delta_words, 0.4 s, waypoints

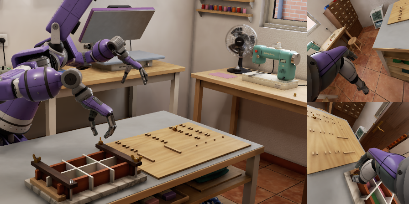R -161 537 1485, 0 100 0, 99 0 -11, 27, tips 15 26 124, 21 67 125, 4 68 126, -12 68 122. L -79 533 2286, 0 100 0, -100 0 -1, 96, tips 15 12 123, 21 -106 124, 4 -106 125, -13 -107 122. Base. Camera 654, 1 27 96, 100 -4 0

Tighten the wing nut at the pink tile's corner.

R left 2 up 1 near 1 ccw 9 close 6t500502500i501499500m500498500r500496500 L right 0 tipaway 0 B500500500
